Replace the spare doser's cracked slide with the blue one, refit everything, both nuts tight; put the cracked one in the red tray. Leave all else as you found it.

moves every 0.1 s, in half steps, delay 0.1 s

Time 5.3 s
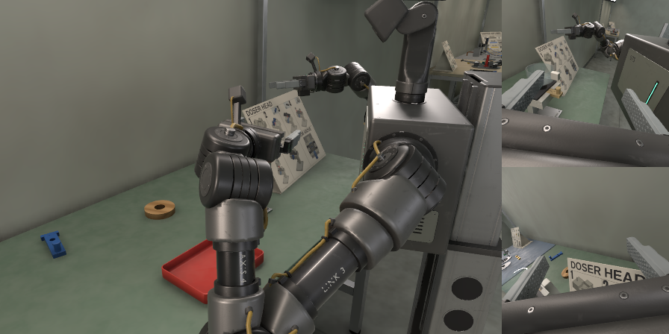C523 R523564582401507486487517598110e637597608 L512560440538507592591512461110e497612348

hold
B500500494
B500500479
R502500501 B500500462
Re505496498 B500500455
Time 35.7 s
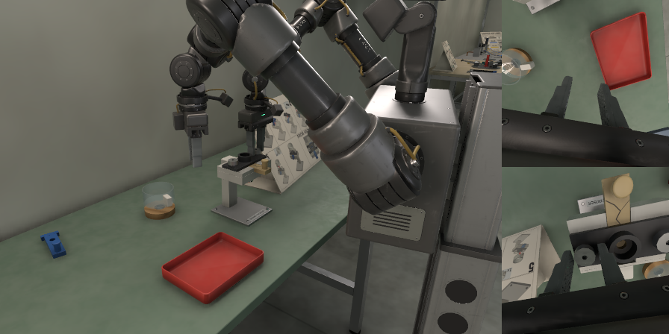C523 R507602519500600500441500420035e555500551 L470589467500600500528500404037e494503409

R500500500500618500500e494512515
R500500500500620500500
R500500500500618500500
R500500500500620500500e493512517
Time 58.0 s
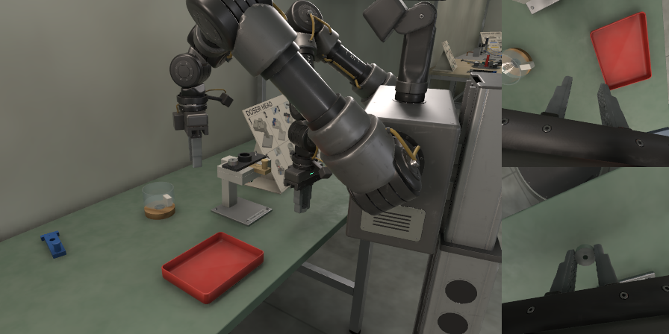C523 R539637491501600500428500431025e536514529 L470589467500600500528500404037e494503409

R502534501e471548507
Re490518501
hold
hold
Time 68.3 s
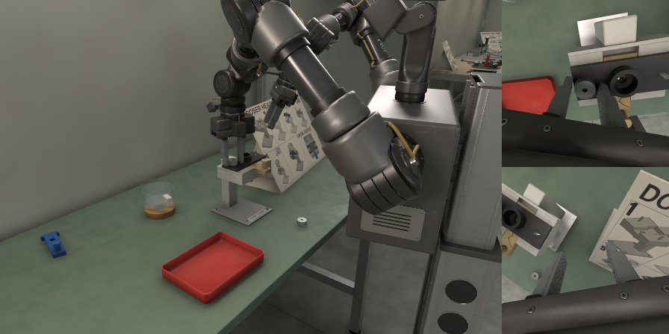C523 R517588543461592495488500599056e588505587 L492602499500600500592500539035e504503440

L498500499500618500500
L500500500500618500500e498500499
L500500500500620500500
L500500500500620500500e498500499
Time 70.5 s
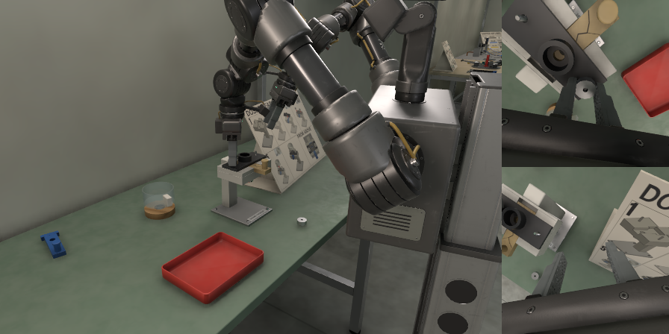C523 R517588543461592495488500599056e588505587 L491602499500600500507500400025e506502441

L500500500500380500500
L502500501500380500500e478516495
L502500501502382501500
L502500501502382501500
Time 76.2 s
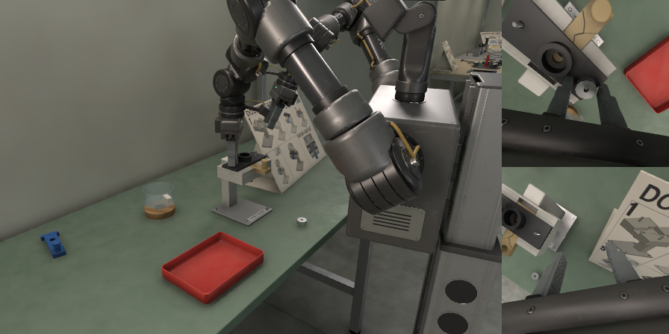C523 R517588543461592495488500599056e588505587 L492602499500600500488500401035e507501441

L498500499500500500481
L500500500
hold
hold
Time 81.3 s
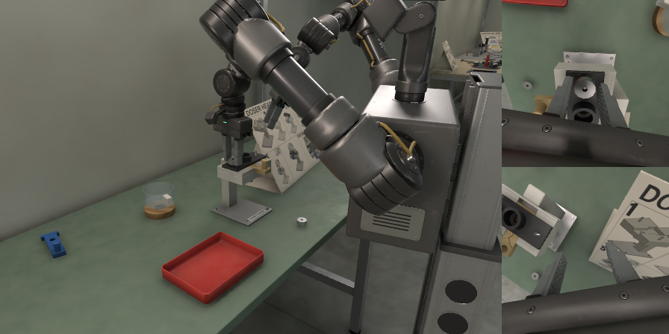C523 R517588543461592495488500599056e588505587 L491602499500600500443500582035e496509438

L501500498500620500500
L500500500500618500500
L500500500500618500500e524482506
L498500499500618500500
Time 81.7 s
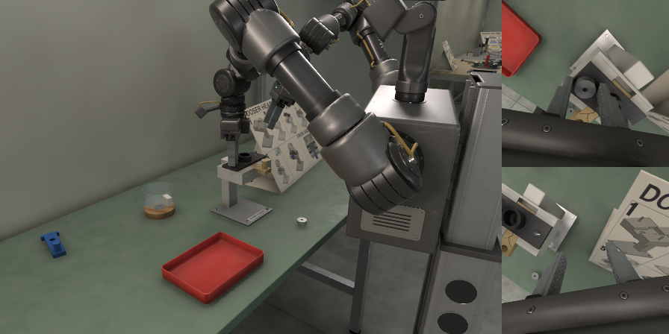C523 R517588543461592495488500599056e588505587 L492602499500600500523500597035e500506439

L500500500500618500500
L500498500500618500500e512492502
L500500500500620500500
L500500500500620500500e498500499
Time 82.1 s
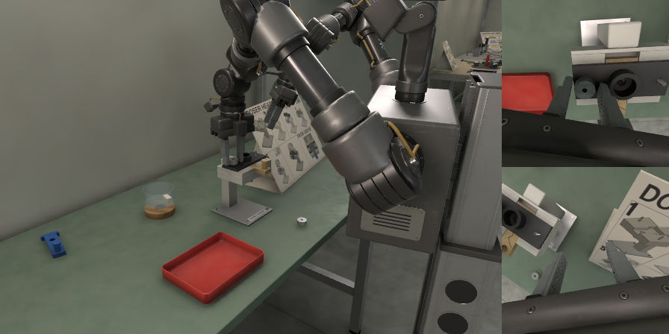C523 R517588543461592495488500599056e588505587 L492601499500600500587500549035e504503440

L500500500500620500500
L500500500500620500500e496502498
L500500500500618500500e496502498
L500500500500620500500
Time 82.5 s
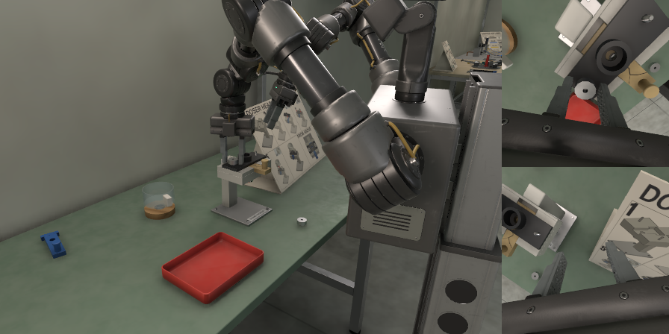C523 R517588543461592495488500599056e588505587 L492602499500600500595500468035e505503440

L500500500500618500500e500500500
L501500498498618499500
L500500500498618499500
L498498499500612500500
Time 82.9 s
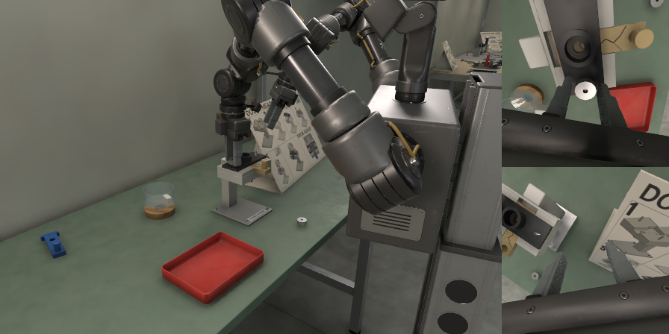C523 R517588543461592495488500599056e588505587 L492602499500600500540500408035e505503440

L500500500500574500500
L501500498
hold
L500500500500500500481
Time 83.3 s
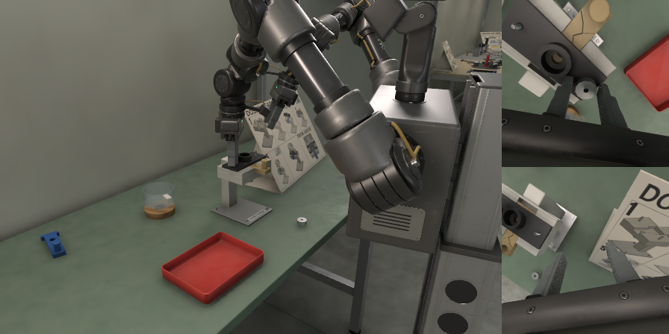C523 R517588543461592495488500599056e588505587 L492602499500600500487500401035e508501442

hold
hold
hold
hold
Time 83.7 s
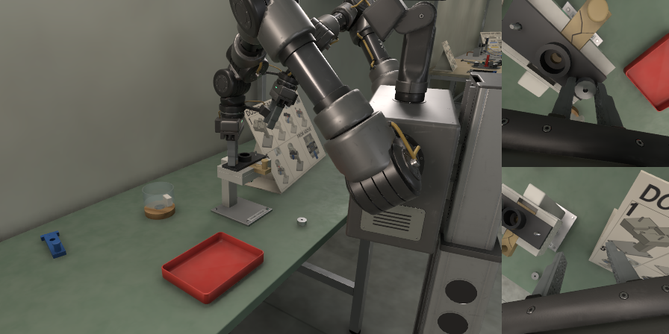C523 R517588543461592495488500599056e588505587 L491602499500600500487500401027e508501442

hold
L500500500500452500500
L500500500500406500500
L500498500502382501500
L500500500502380501500
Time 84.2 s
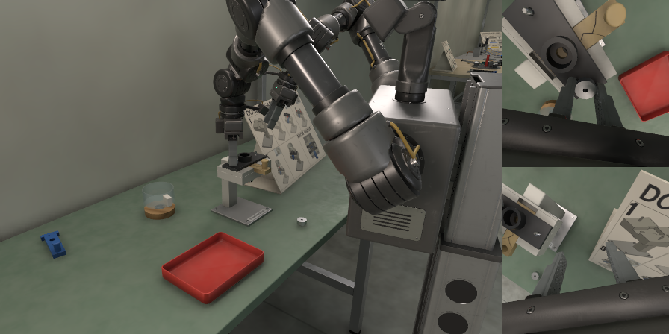C523 R517588543461592495488500599056e588505587 L491602499500600500517500402027e506502441

L502500501502382501500
L502500501502382501500
L502500501502382501500
L502500501502382501500
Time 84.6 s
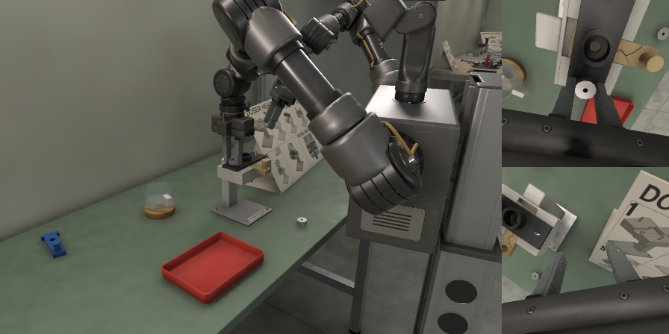C523 R517588543461592495488500599056e588505587 L491602499500600499585500447027e500506439

L500500500502380501500e480516496
L500500500502382501500
L500500500502380501500
L500500500500380500500
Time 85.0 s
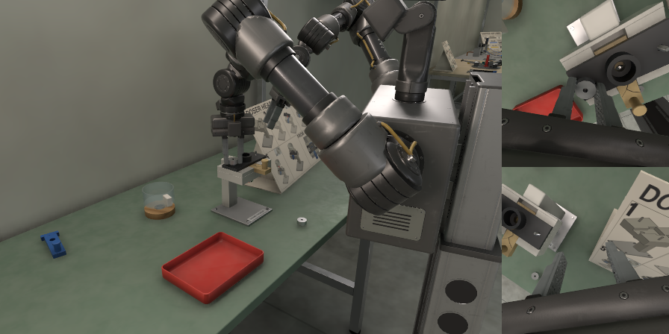C523 R517588543461592495488500599056e588505587 L492602499500600500596500527027e496509438

L500500500500380500500
L500500500500382500500e486518501
L500500500500382500500
L500500500499380502500
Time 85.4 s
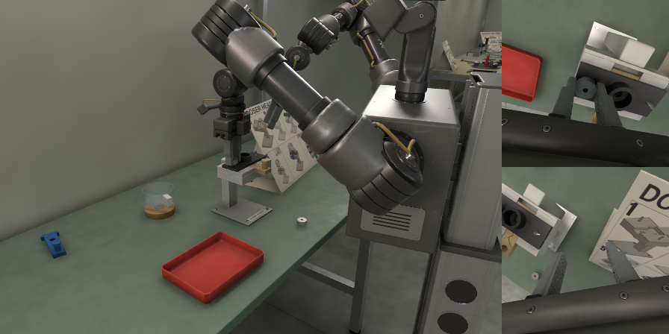C523 R517588543461592495488500599056e588505587 L492602499500600500545500589027e491514438

L500500500500380500500
L500498500500380500500e490514501
L500498500500382500500e501500503
L500498500500380500500
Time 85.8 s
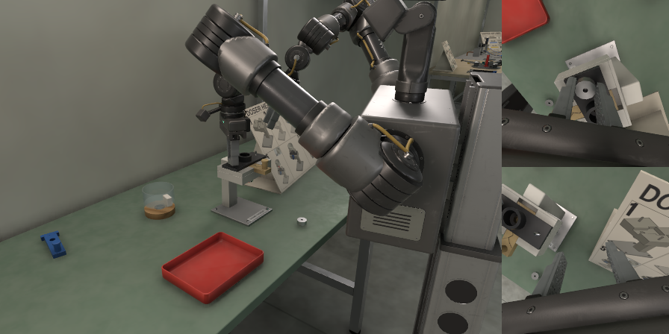C523 R517588543461592495488500599056e588505587 L492601499500600500463500593027e488518438

L500498500500380500500e504496502
L500498500500380500500
L500498500499380502500e504494500
L500498500500380500500e504494500
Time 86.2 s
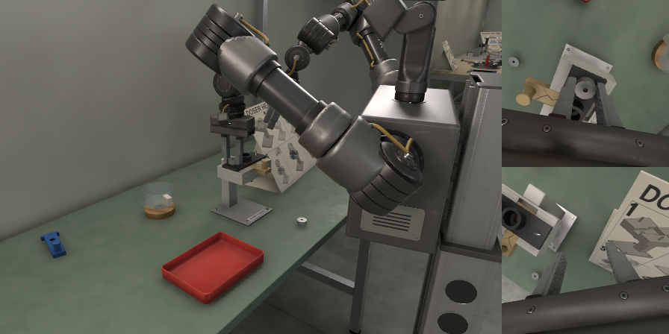C523 R517588543461592495488500599056e588505587 L491601499500600500406500535027e488518438

L500498500500382500500
L500498500499390502510e497506501
L500498500500428500508
L500498500501470503500
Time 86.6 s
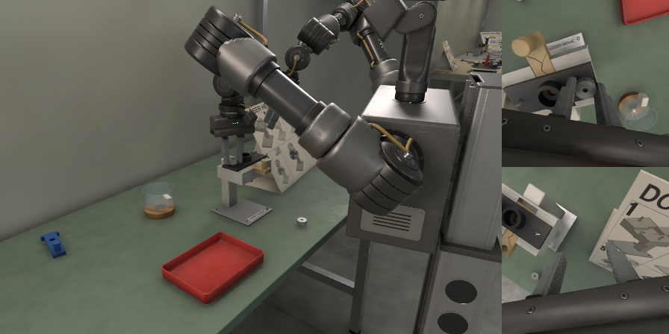C523 R517588543461592495488500599056e588505587 L491601499501600500411500455027e488518438

hold
L502500501500500500500
hold
hold
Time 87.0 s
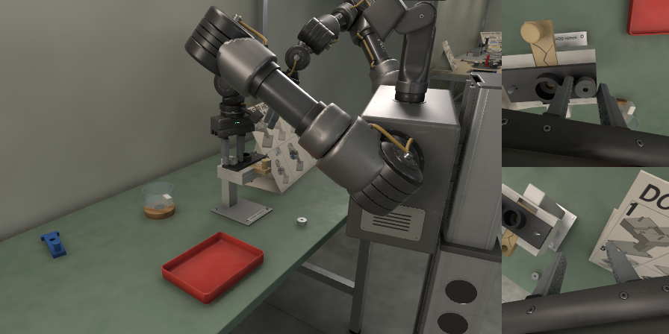C523 R517588543461592495488500599056e588505587 L491601499500600500417500444035e488518438

hold
L501500498500544500500e507488499
L501500498500588500500
L498500499500608500500
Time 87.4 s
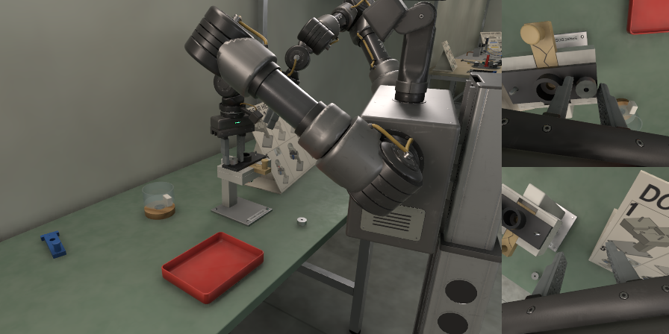C523 R517588543461592495488500599056e588505587 L492601499500600500412500452035e488518438

L500502500500610500500e518480501
L500500500500612500500
L501498498500612500500
L501498498500610500500
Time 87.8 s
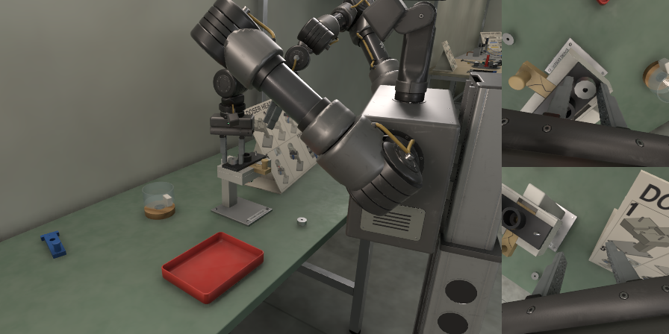C523 R517588543461592495488500599056e588505587 L492601499500600500404500527035e491514438

L500500500500610500500e520480504
L500502500500610500500
L500500500500610500500
L500500500500610500500
